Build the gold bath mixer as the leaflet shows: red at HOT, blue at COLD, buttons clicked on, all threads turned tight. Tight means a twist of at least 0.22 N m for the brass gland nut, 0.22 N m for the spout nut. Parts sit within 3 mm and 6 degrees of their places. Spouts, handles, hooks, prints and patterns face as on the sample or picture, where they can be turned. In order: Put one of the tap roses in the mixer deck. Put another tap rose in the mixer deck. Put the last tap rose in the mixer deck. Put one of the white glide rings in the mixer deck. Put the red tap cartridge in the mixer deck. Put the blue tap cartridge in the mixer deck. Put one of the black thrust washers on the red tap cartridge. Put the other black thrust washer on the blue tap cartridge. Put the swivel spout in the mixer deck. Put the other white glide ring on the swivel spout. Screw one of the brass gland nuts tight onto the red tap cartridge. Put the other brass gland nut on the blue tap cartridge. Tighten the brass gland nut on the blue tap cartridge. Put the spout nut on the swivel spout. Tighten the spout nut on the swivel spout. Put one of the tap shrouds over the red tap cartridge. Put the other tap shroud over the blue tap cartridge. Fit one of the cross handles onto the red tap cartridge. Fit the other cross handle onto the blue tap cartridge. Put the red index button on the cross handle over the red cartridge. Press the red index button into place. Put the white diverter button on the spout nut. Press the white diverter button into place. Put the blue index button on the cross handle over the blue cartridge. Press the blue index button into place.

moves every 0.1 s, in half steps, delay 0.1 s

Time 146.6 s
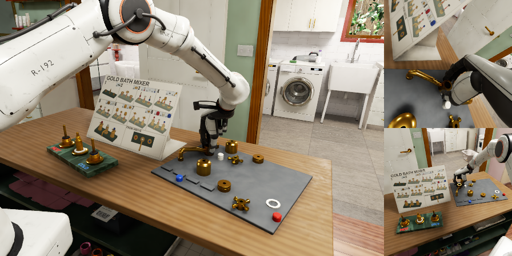C520 R519602472499600500476500597027t521542676i534591678m508590677r486557588l470557579e467490376

R497460497t505538486m500481492r499501496l500501497
R489438493t505540484i496478492r500501496l500501497
R480424489r500501496l500501497
R463416483500498500500r500501497l500501497
R442420475498494502500
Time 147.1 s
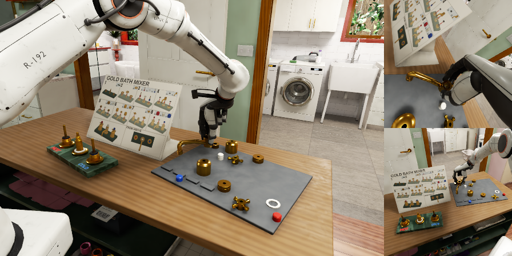C520 R516588471500600501476499597027t521542676i534590678m509590677r486558582l470558574e461479372

R423434468497492503500r499502498l500501499
R414454464497490505500
R407470458497488505500
R405482458497488505500r500502499
R403492459497488505500
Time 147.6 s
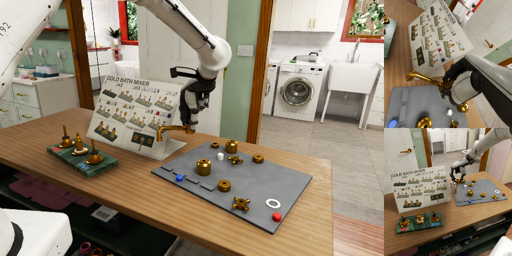C520 R495575462499600500468500595027t521542676i534590678m509590677r486560580l469559572e448463362

R402496461497488505500
R399498467497486505500
R396498472496486507500
R396498480496486507500
R396498487497486505500
